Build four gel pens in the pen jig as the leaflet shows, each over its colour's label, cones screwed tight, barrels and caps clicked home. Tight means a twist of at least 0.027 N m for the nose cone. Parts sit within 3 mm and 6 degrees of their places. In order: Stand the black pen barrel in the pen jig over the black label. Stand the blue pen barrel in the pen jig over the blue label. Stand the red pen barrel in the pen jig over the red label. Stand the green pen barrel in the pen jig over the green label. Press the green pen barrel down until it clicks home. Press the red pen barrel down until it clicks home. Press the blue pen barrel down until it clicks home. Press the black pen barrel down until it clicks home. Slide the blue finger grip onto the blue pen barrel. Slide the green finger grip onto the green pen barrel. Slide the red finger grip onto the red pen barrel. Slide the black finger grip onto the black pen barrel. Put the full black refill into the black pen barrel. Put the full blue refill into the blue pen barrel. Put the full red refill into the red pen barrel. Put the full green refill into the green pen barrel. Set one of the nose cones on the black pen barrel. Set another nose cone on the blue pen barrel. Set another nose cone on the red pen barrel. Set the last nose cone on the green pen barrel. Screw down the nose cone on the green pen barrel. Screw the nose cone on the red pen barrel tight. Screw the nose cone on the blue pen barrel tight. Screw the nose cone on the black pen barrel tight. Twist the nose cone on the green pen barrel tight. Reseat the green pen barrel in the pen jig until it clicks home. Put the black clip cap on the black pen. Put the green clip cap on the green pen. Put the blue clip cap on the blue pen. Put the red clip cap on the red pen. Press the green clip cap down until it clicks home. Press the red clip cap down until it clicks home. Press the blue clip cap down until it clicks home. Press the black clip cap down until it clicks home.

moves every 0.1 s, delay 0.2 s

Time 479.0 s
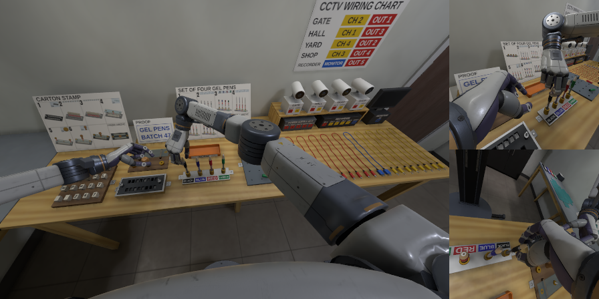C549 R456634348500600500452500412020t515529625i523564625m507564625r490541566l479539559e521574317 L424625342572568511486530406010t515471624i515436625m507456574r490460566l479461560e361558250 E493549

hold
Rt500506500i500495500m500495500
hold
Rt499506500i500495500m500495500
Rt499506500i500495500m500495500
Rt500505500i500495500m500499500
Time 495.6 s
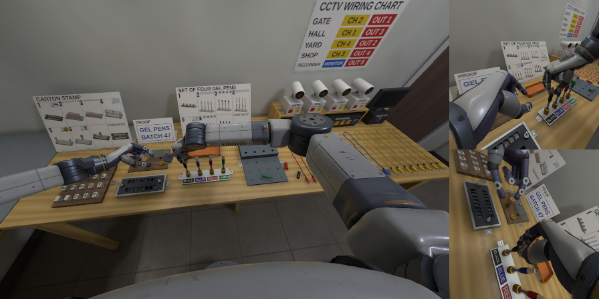C549 R456635347500600499438501579002t515538624i525555626m506554625r490543556l478542551e552578323 L424625342572568511486530406010t515471624i515436625m507456574r490460566l479461560e361558250 E493549

R499499501500558499500e449512488
R499499501500557499500
R499500500500554499500e447498485
R500500499500537499500
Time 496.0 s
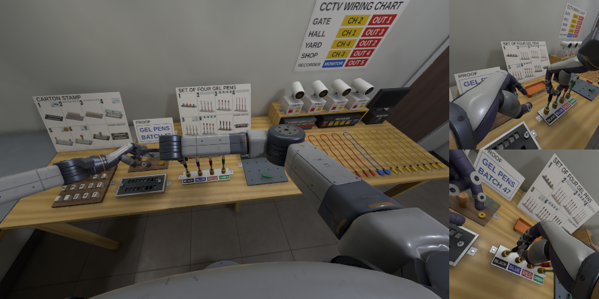C549 R456635347499600500504500600002t515537624i525554626m506554625r490543556l478542551e539582320 L424625342572568511486530406010t515471624i515436625m507456574r490460566l479461560e361558250 E493549

R500499500500517499500e483492496
hold
Rt501510497i498495498m500496499
Rt501508498i498496498m500497499
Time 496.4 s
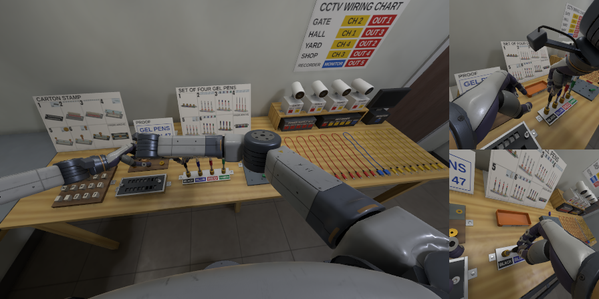C549 R456635347500600500554500584002t515537624i525554626m506555625r490543556l478542551e524582316 L424625342572568511486530406010t515471624i515436625m507456574r490460566l479461560e361558250 E493549

hold
Rr500500501
Rm500498499
Rt500505498i499497499m500499499
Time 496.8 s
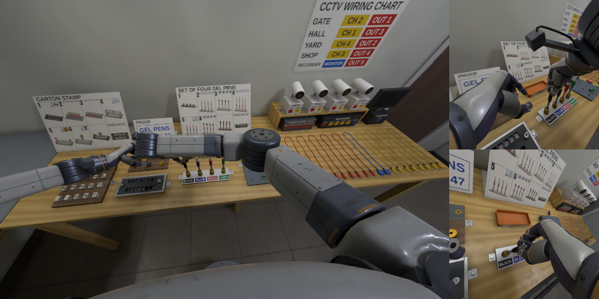C549 R455635347500600500554500584003t515537624i524555625m506554625r490543556l478542551e524581316 L424625342572568511486530406010t515471624i515436625m507456574r490460566l479461560e361558250 E493549

Rt500501500i500499500m500499500r500500499
Rt500498500i500502500m500502500
Rt500496500i500504500m500504500
Rt500494500i500508500m500508500r500499502l500499501
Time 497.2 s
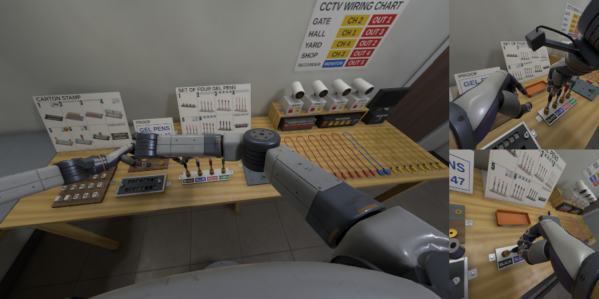C549 R455635347500600500554500584004t515536625i524555626m506555626r490543556l478542551e524581316 L424625342572568511486530406010t515471624i515436625m507456574r490460566l479461560e361558250 E493549

Rm500507500r500499504l500499503
Rt500498500i500504500r500499503l501498506
Ri500501500r500498506l500499504
R500500500500490500500m501500500r500500504
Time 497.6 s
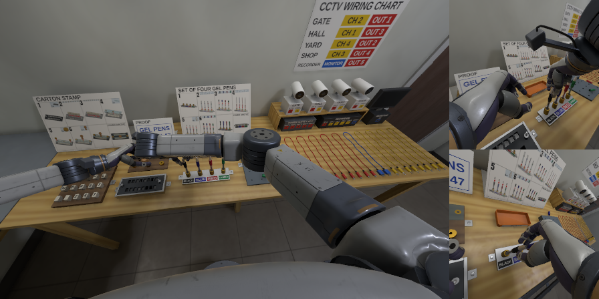C549 R455635347500600500554500584018t515530625i524563626m506563625r490542559l478541554e524581316 L424625342572568511486530406010t515471624i515436625m507456574r490460566l479461560e361558250 E493549

R500500500500469500500t500501500r500500504l500500502
R501500501500451500500r500500502e545490517
R502500500500444500500r500500502
R502500500500443500500r500500502l500500501e552487513
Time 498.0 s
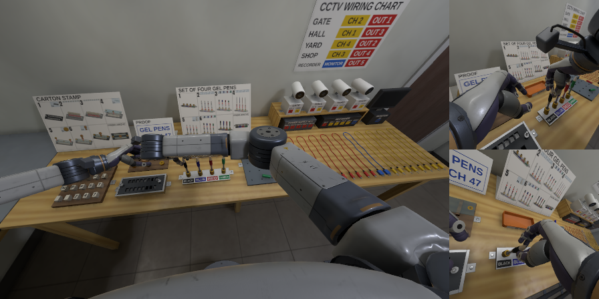C549 R455635347500600500520500598018t515531625i524563626m507563625r490541564l478540557e534580320 L424625342572568511487530406010t515471624i515436625m507456574r490460566l479461560e361558250 E493549

R501500499500442500500r500499501l500500501
R501500500499444501500r500499501
R501500500499448501500l501499501e533486504
R501500501499451501500l501499501e521480504
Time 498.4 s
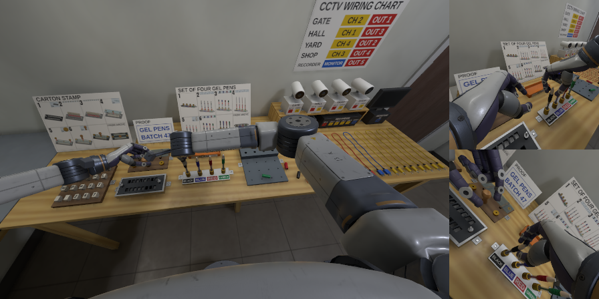C549 R456635347501600500444501583017t515531625i524563626m507563625r490540566l478540558e552575324 L424625342572568511486530406010t515471624i515436625m507456574r490460566l479461560e361558250 E493549

R500499501500457501500
R499499501500461501500
R500499501500463501500
R500499502499463501500
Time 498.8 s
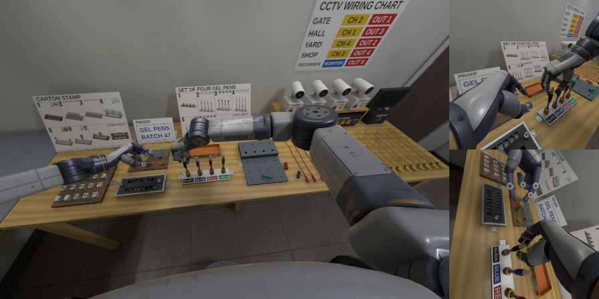C549 R456634347501600500406501534017t515531625i524563626m507563625r490540566l479539559e558570325 L424625342572568511486530406010t515471624i515436625m507456574r490460566l479461560e361558249 E493549

R500500501499462500500
R499501501500461500500e479513497
R499500500500457500500
R499500501500452500500
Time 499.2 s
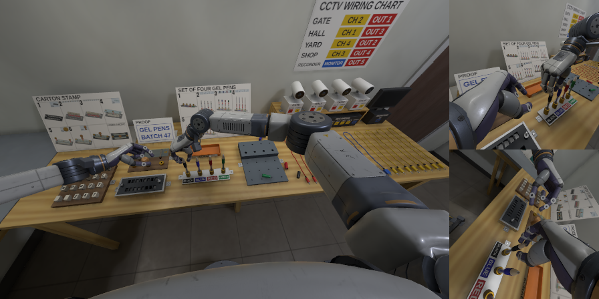C549 R456634348501600500401501483017t515531625i524563626m507563625r490540566l479539559e553575324 L424625342572568511486530406010t515471624i515436625m507456574r490460566l479461560e361558249 E493549

R499501499500452500500
R499500500500455500500
R499500500500460500500
R499499500500473500500
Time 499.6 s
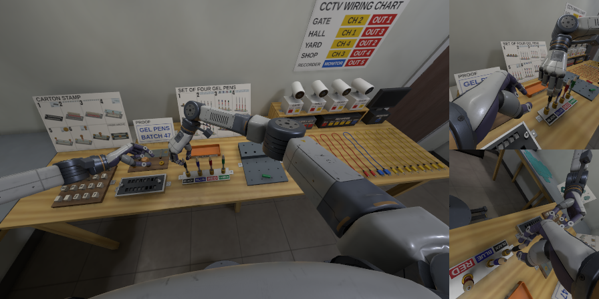C549 R456635348500600500432500427017t515531625i524563626m507563625r490540566l479539559e534577320 L424625342572568511486530406010t515471624i515436625m507456574r490460566l479461560e361558249 E493549

R500500500501488499500
hold
hold
hold
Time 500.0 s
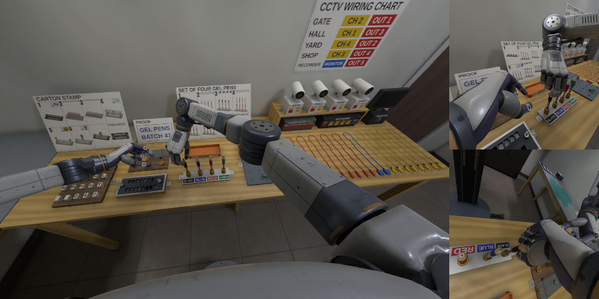C549 R456635348500600500451500413017t515531625i524563626m507563625r490540566l479539559e522575317 L424625342572568511486530406010t515471624i515436625m507456574r490460566l479461560e361558250 E493549

Rt500506500i500494500m500495500
hold
Rt500506500i499493500m500494500
Rt500505500i499493500m500494500
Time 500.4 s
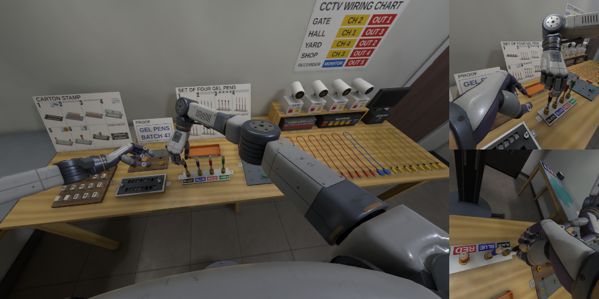C549 R456635348500600500451500413009t515535625i524559626m507559626r490540566l479539559e522575317 L424625342572568511486530406010t515471624i515436625m507456574r490460566l479461560e361558250 E493549

Ri500498500m500499500
Rt501505498i499497498m499498498r500500499
Rt501509496i499495497m499496497r500500497l500500498
Rt501511495i498493497m499494497
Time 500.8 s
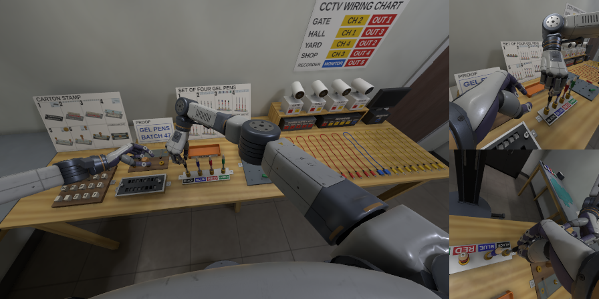C549 R455634348500600500451500413005t515538625i524557626m507558626r490540566l479539559e522575317 L424625342572568511486530406010t515471624i515436625m507456574r490460566l479461560e361558250 E493549

R500500500500506500500t501510496r500500497l501500497e511498505
R500500500500520500500r500500497
R501499500500532500500l501501498
R501499500500541501500r500500497l500500498
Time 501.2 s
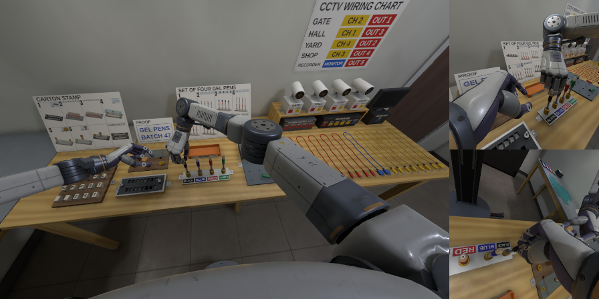C549 R456635348501600500446501416003t515539624i524556626m506557625r491540563l479539557e523575317 L424625342572568511486530406010t515471624i515436625m507456574r490460566l479461560e361558250 E493549

R501499500500548501500e560500511
R500499500500550501500r499500497l500500498e552487509
R500499500500545501500
R500499500500539501500e524475505
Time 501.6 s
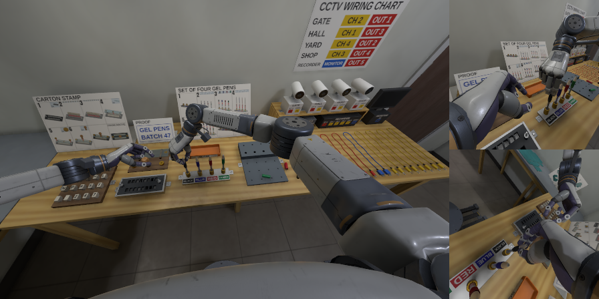C549 R456635348501600500405501469003t515539624i524556626m506557625r490540559l479539554e550574324 L424625342572568511486530406010t515471624i515436625m507456574r490460566l479461560e361558250 E493549

R500499500500536501500r500501499l500501498
R500499500500535501500e507476503
R500499500500534500500e506496500
R500500500500534500500i499493498r500501499l500501499e504515498
